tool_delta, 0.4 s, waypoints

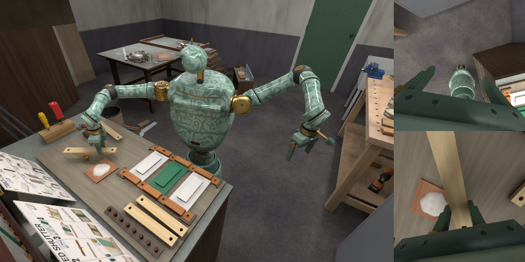R -509 734 787, -4 100 -1, -7 0 100, 39. L 465 609 637, 0 100 0, -91 0 -42, 110. Base. Camera 827, 1 61 80, 100 -1 0

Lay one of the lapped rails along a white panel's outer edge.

R378513498502500440491 L500500500 B500500500
